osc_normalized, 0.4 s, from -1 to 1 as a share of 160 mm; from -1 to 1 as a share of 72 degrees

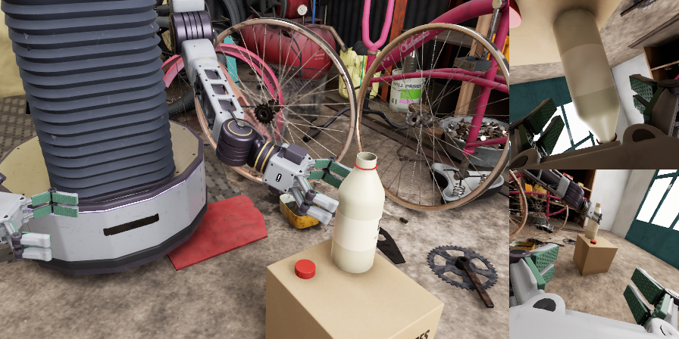R 483 -143 354, 46 87 -17, 88 -47 -1, 112. L 681 329 385, 75 59 -31, -61 79 0, 112. Camera 1175 -122 803, -77 41 -49, 47 88 0

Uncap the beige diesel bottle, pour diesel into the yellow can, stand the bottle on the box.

[0.000, 0.000, 0.000, 0.000, 0.000, 0.000, -1.00, -0.254, -0.202, 0.106, 0.000, 0.000, 0.000, -1.00]
